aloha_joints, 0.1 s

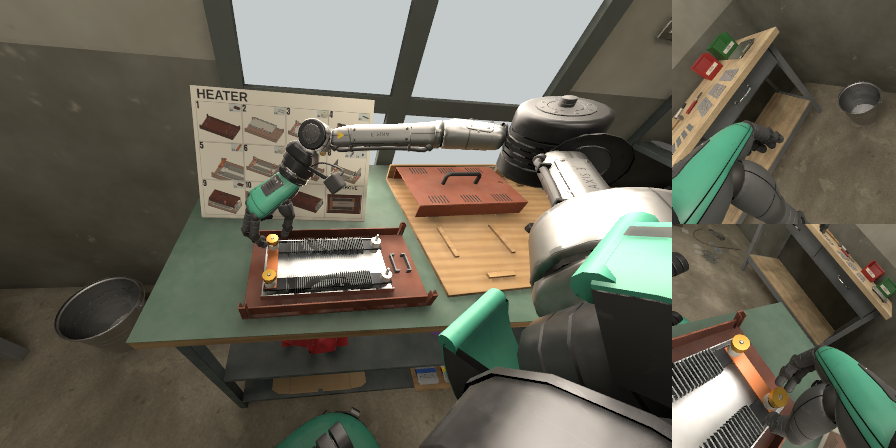R joints 109 61 -110 104 -58 53 125, 476 -166 65, 0 -1 -100, 10 100 -1, 31, tips 15 23 124, 24 69 125, 6 69 125, -10 41 63, -21 39 57. L joints 89 112 -70 137 68 -76 61, 378 423 167, -1 1 -100, -85 -52 1, 96, tips 15 12 123, 21 -106 124, 4 -106 125, -13 -107 122, -28 -104 102. Torso joints 214. Base. Head -35 37. Camera 141 -51 446, 55 -46 -70, -57 -82 9
[1.545, 1.947, -1.219, 2.399, 1.190, -1.320, 1.070, 1.00, 0.015, 0.012, 0.123, 0.021, -0.106, 0.124, 0.004, -0.106, 0.125, -0.013, -0.107, 0.122, -0.028, -0.104, 0.102, 1.904, 1.063, -1.915, 1.818, -1.018, 0.929, 2.179, 0.32, 0.015, 0.023, 0.124, 0.024, 0.069, 0.125, 0.006, 0.069, 0.125, -0.010, 0.041, 0.063, -0.021, 0.039, 0.057, 0.214, 0.000, 0.000, 0.000, -0.614, 0.643]

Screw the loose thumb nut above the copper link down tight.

[1.544, 1.946, -1.220, 2.397, 1.190, -1.318, 1.070, 1.00, 0.015, 0.012, 0.123, 0.021, -0.106, 0.124, 0.004, -0.106, 0.125, -0.013, -0.107, 0.122, -0.028, -0.104, 0.102, 1.825, 0.912, -1.830, 1.604, -0.874, 1.239, 1.704, 0.33, 0.015, 0.023, 0.125, 0.023, 0.069, 0.125, 0.007, 0.069, 0.125, -0.010, 0.041, 0.065, -0.021, 0.039, 0.059, 0.214, 0.000, 0.000, 0.000, -0.614, 0.643]
